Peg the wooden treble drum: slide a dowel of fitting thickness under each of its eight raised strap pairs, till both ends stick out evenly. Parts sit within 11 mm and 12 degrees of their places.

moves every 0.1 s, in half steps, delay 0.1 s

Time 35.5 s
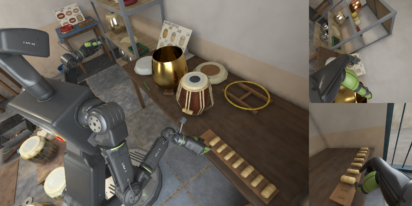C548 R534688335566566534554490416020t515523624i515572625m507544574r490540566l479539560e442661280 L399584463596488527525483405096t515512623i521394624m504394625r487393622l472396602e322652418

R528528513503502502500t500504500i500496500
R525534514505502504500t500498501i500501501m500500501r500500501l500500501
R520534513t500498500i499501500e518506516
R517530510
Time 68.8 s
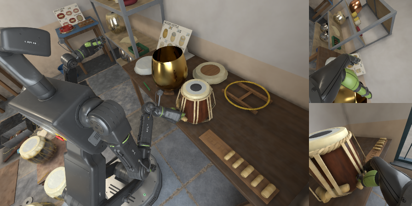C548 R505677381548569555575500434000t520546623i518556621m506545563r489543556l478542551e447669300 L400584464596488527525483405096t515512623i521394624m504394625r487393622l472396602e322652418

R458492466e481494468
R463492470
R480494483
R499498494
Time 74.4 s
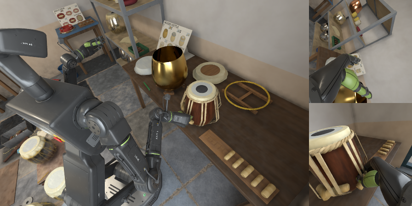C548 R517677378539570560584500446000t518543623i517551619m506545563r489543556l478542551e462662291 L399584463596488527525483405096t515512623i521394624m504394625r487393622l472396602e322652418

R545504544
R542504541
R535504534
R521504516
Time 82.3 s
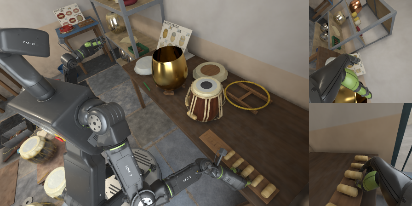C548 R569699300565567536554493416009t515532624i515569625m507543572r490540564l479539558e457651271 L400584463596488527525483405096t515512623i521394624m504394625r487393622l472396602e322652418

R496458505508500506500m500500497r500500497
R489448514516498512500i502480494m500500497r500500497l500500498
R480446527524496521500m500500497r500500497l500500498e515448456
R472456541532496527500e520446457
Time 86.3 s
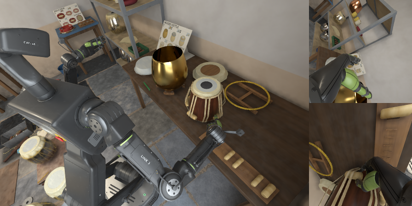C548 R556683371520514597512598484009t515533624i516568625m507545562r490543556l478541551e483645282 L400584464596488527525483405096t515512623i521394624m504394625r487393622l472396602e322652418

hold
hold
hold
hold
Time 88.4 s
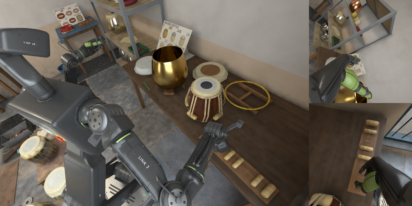C548 R552682337513577562538554425015t515526624i515568625m506543574r490540565l478539560e487623267 L400584463596488527525483405096t515512623i521394624m504394625r487393622l472396602e322652418

R500472450450486487500e505500504
R500472450452488487500e503498502
R500478453456490489500e506490499
R500492463463490492500e505498504
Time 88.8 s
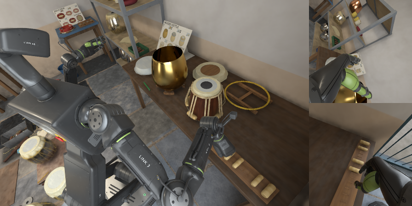C548 R553678325517593533549521416015t515526624i515568625m507543574r490540566l478539560e488622267 L400584463596488527525483405096t515512623i521394624m504394625r487393622l472396602e322652418

R503512472470492493500e505504506
R503526482479494494500
R502528494488498496500
R500520500494500498500
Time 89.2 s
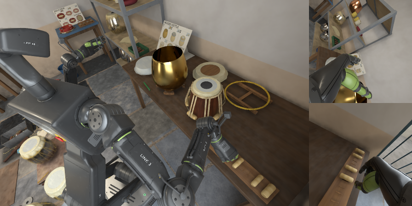C548 R554682319520597515554502416015t515526624i515568625m507543574r490540566l478539560e490623269 L400584463596488527525483405096t515512623i521394624m504394625r487393622l472396602e322652418

R499508502
hold
hold
hold
hold
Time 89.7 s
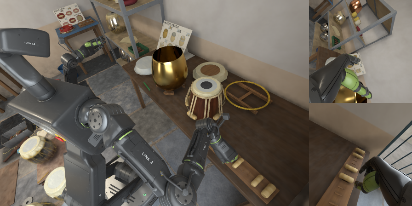C548 R554684319521597513554500416015t515526624i515568625m507543574r490540566l478539560e490623269 L400584463596488527525483405096t515512623i521394624m504394625r487393622l472396602e322652418

R500514503
R502530507
R506540509
R504544508e511508518
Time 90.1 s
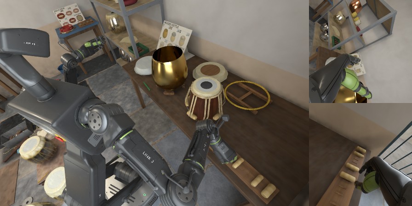C548 R555689320521597513554500416015t515526624i515568625m507543574r490540566l478539560e491624272 L400584463596488527525483405096t515512623i521394624m504394625r487393622l472396602e322652418

R504544505
R502536504
R500528503
R500518503
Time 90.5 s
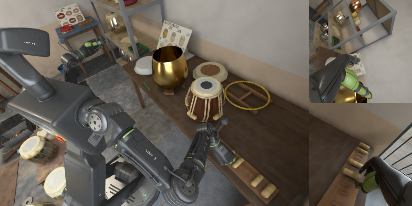C548 R556698321521597513554500416015t515526624i515568625m507543574r490540566l478539560e492627275 L400584463596488527525483405096t515512623i521394624m504394625r487393622l472396602e322652418

R500510500
hold
hold
R497496500
hold
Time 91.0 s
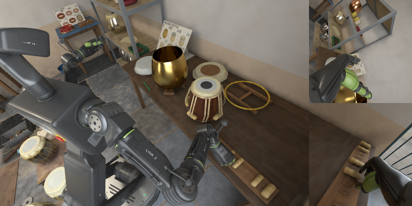C548 R556699321521597513554500416015t515526624i515568625m507543574r490540566l478539560e492628275 L400584463596488527525483405096t515512623i521394624m504394625r487393622l472396602e322652418

hold
hold
hold
hold
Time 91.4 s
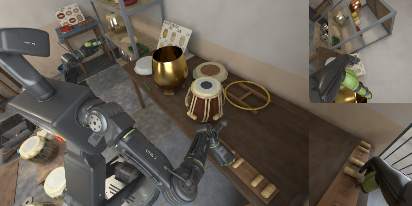C548 R556699321521597513554500416015t515526624i515568625m507543574r490540566l478539560e492628275 L400584463596488527525483405096t515512623i521394624m504394625r487393622l472396602e322652418

R498498499
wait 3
Rt500504500i500496500
hold
Rt500504500i500496500
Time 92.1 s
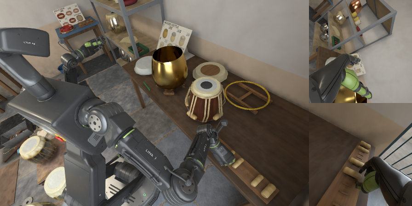C548 R556699321521597513554500416012t515528624i515566625m507543574r490540566l478539560e492628275 L400584463596488527525483405096t515512623i521394624m504394625r487393622l472396602e322652418

Rt500504500i500501500
Ri500501500
Rt500503500
Rt500504500
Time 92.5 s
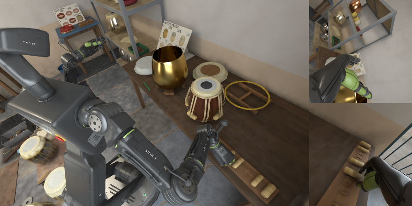C548 R556699321521597513554500416008t515532624i515567626m507543574r490540566l478539560e492628275 L400584463596488527525483405096t515512623i521394624m504394625r487393622l472396602e322652418

hold
Rt501503499i501494499
Rt501510496i502486496m500500497r500500498l500500498
Rt502518493i503479493r500500497l501500497
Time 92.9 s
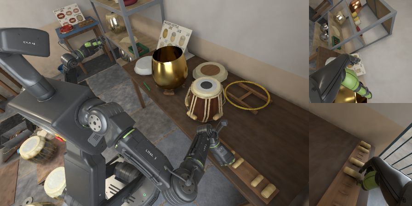C548 R556699321521597513554500416006t515533624i515566625m507543574r490540566l478539560e492628275 L400584463596488527525483405096t515512623i521394624m504394625r487393622l472396602e322652418

Rt502520493i503480493m500500497
R496486502502500501500m500500497r500500497l501501497
R493468502506502502500m500500497r500500497
R483454512515506504500m500500497l500500498e492486481
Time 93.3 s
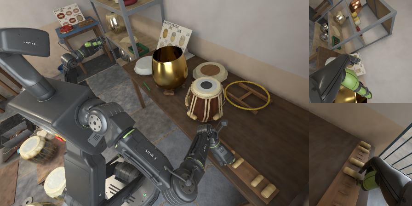C548 R556698321520597514554501416005t515534624i515564625m507544570r490540562l479540556e492627274 L400584463596488527525483405096t515512623i521394624m504394625r487393622l472396602e322652418

R465452526525510506500m500500497r500500497l500500498
R447460540533514510500
R436476549540516513500m500500497r500501497l500501498
R432484557548518513500e454540485
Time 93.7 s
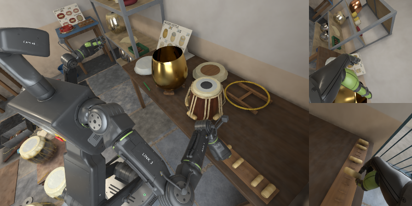C548 R547689328517593532546521414005t515534624i515564625m507544567r491540559l479540553e485630270 L400584463596488527525483405096t515512623i521394624m504394625r487393622l472396602e322652418

R434490558549518514500m500500497r499501498l500501498e450542487
R440490557551518516500e445546494
R446486555552518514500e442546497
R449484554550518513500m500501499r500502499l500501499
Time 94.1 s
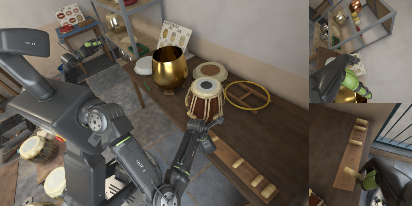C548 R534686341514577562531556423005t515534624i515564625m507544563r490541556l478541551e474639268 L400584463596488527525483405096t515512623i521394624m504394625r487393622l472396602e322652418

R450480553549518514500
R448476556549518514500
R445472556548516513500
R446470555546516512500e435536514
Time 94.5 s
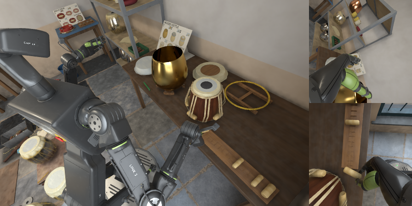C548 R523681353517552584515583446005t515534624i515564625m507545563r490543556l478542551e461649270 L400584463596488527525483405096t515512623i521394624m504394625r487393622l472396602e322652418

R452470551542514511500e441530516
R462474547536512509500e453528520
R478480543530510507500
R492484537522508507500
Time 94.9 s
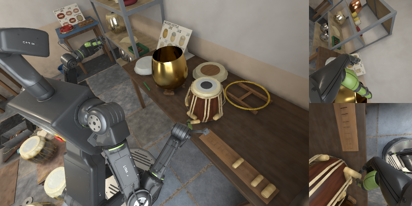C548 R514674364523527593504596471005t515534624i515564625m507545563r490543556l478542551e450656275 L399584463596488527525483405096t515512623i521394624m504394625r487393622l472396602e322652418

R507490528516506505500
R512496517
R508498506504500501500
R502498501
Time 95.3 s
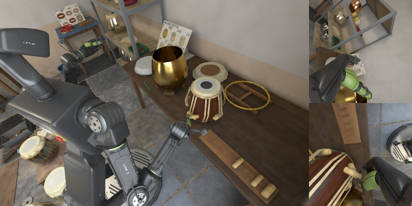C548 R516672370526519595500598481005t515534624i515564625m507545563r490543556l478542551e450658278 L400584463596488527525483405096t515512623i521394624m504394625r487393622l472396602e322652418

hold
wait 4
R500500500
hold
hold
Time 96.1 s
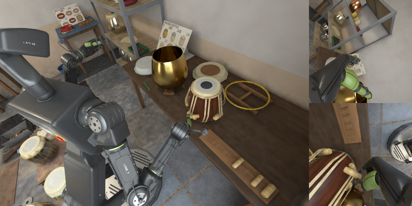C548 R516673370525518595500598481005t515534624i515564625m507545563r490543556l478542551e450658278 L400584463596488527525483405096t515512623i521394624m504394625r487393622l472396602e322652418

hold
R506502505500500497500
R513506510499500494500
R520506510499500494500
R524502508
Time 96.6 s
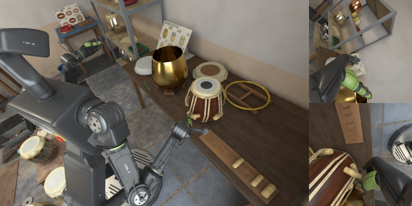C548 R518674371526518595503598481005t515534624i515564625m507545563r490543556l478542551e452659279 L399584463596488527525483405096t515512623i521394624m504394625r487393622l472396602e322652418

R524500505500502500500
R522498501500506500500
R523500500500508500500
R523500500500508500500
